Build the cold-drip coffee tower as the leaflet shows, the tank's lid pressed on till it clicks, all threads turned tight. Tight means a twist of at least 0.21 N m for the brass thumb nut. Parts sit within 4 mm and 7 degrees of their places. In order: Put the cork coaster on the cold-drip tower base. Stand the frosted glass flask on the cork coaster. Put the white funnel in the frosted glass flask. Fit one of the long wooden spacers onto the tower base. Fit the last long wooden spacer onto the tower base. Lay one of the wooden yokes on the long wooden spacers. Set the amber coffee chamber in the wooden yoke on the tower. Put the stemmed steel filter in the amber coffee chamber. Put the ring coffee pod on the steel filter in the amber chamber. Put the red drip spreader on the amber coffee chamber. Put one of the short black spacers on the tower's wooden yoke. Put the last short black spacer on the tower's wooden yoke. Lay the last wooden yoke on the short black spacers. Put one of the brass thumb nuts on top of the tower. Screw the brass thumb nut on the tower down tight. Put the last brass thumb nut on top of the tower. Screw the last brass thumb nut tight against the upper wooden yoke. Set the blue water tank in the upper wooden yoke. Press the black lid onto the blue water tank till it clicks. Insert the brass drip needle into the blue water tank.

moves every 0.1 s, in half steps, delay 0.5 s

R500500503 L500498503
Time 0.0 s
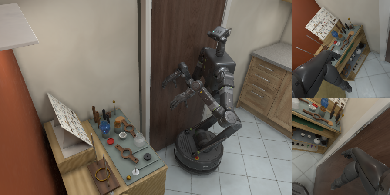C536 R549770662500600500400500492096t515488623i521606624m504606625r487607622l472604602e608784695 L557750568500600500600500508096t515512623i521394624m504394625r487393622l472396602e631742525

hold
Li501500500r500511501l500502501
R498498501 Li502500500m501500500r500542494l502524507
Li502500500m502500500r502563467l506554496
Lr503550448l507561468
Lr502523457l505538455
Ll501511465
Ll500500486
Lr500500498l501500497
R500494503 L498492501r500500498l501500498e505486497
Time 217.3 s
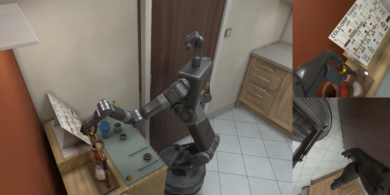C536 R585832641591542492467580550096t515488623i521606624m504606625r487607622l472604602e625774635 L413733482499600501598500520029t517475624i524432625m506432625r490458556l478458552e480737519

L499496506497520500500t501493498i499501499m500501498r500500501
L501498504499592498500t502488496i499504498m500504497r500500497l501499498
L503498500497618500500t502488496m500506498
L503496500498624501500t499489497i499505499m500507498r500500497l501500497
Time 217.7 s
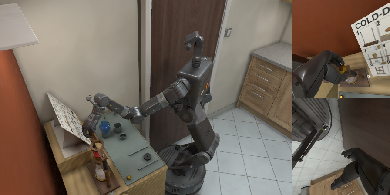C536 R585831641591542492467580550096t515488623i521606624m504606625r487607622l472604602e625774635 L413733482500600501552499586028t516475625i524432626m506432626r490459561l478460556e478736529

L502496499498624501500t497487497i499505499m500507498r500500497l500500498
L502496499500624500500t495485496i499506499m500507498l500500498
L500496500500626500500t494484495i500506498r500500497l500500498
L500496500500626500500t492484495r500500497l500499498
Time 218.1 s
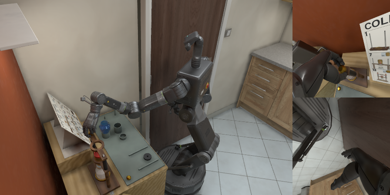C536 R584832641591542492468580550096t515488623i521606624m504606625r487607622l472604602e625775635 L412733482500600501548499588023t516472624i523434625m506433625r490460565l479461559e475734535

L500496500500626500500t491484495i500505498l500499498
L499496496500620500500t489485495i499502499r500499497l500499498
L497496495501612502500t486487495l500499498e502414410
L497496495503596500500t486488495i500499500m500504498e510412417
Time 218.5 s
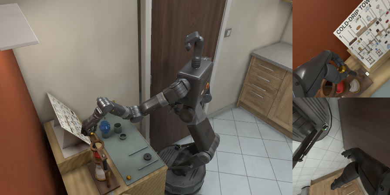C536 R585831641591542492467580550096t515488623i521606624m504606625r487607622l472604602e625775635 L412733482500600500597500524021t521471624i523436625m506435624r490460561l479461555e477735527

L497498495502558499500t485489496i500501500r500499499l500499499
L495500493
L495498496500504500500t492491497i499503499r499498499
hold
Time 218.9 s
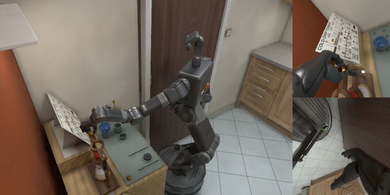C536 R585832641590542492467580550096t515488623i521606624m504606625r487607622l472604602e625775635 L413733483500600499584499445017t523469624i523439623m506436624r490460558l479460553e477725512

Lt493490497i500504499m500507498
Lt492493498i500503500m500505499r500500501l500500501
L495498496t490501501i500498501m500501500l501501504
Lt489509502i500493501m501496501r500502506l501502507
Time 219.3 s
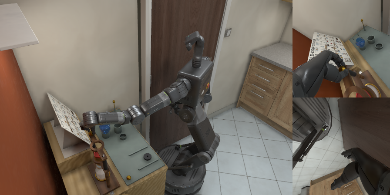C536 R585832641590542492467580550096t515488623i521606624m504606625r487607622l472604602e624774635 L414733483500600500552500415015t526466623i523438624m506435624r490459557l478458551e478714501

Lt488511502i500492501m501495501l500501504
Lt487510501
Lt491505500m500498500r500500502l500500502
Lt497501500r500500502
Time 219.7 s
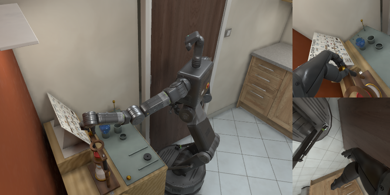C536 R585831641590542492467580550096t515488623i521606624m504606625r487607622l472604602e624774635 L413733482500600501552501414014t528465622i523438624m506435624r490457556l478458551e478714501

Lt500499500r500500502
L502498506500472500500t502499500m500499500r500500502
L501498504500434500500r500500502l501501501
L500500503500404500500
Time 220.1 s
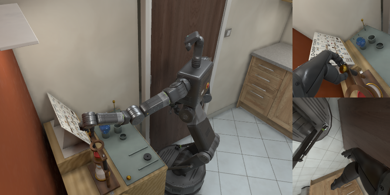C536 R584831641591542492467580550096t515488623i521606624m504606625r487607622l472604602e624774635 L412733481499600500552501415031t517476625i523430625m507430625r490459562l478460557e478713501

L501500502499388498500
L501498504499380498500t500499500m500501500
L501498504500378500500e504558568
L501496504500392500500
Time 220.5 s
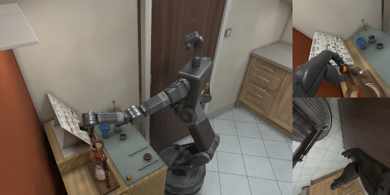C536 R585831641591542492467580550096t515488623i521606624m504606625r487607622l472604602e625774635 L412733482500600500556500417033t514477624i523430625m507430625r490459564l478460559e478715502

L500496503500434500500
hold
hold
Lt500495500i500504500m500504500
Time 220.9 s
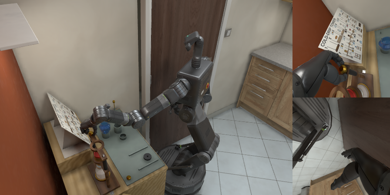C536 R585831641591542492467580550096t515488623i521606624m504606625r487607622l472604602e625774635 L413733482500600500596500474033t515477624i523430625m507429625r490459566l479461560e480732512

Li500505500m500505500
Lt500495500i500505500m500505500
Lt500501500i500505500m500505500
Lt501490498i500504499m500504499
